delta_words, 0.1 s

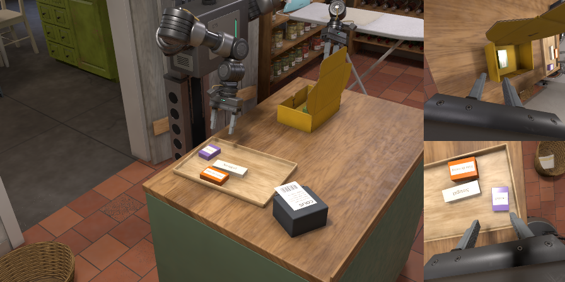R 6 822 1363, -18 94 -29, -85 0 53, 66. L 477 735 1766, -19 82 -54, -82 -44 -38, 36. Base. Camera 920, -2 54 84, 100 4 0

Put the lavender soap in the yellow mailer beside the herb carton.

R left 25 down 3 near 11 cw 8 L right 0 B500500500
